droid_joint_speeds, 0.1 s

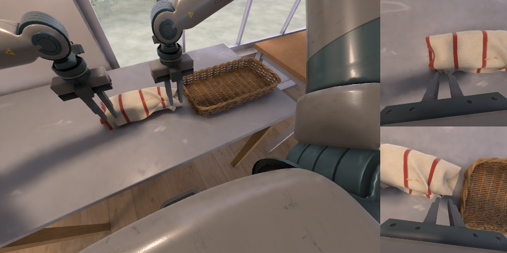R joints 125 29 -123 121 -70 64 -101, 497 -130 64, 0 0 -100, 0 -100 0, 26. L joints 101 33 -93 116 -80 89 -98, 520 120 66, 0 0 -100, 0 -100 0, 26. Torso joints 600. Base. Camera 121 -28 453, 51 -22 -83, -40 -92 0

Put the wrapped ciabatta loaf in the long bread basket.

[0.13, -0.06, 0.09, -0.11, 0.23, 0.12, 0.32, 0.71, 0.11, 0.07, 0.09, -0.03, 0.16, 0.12, -0.08, 0.73, -0.001, 0.000, 0.000, 0.00]
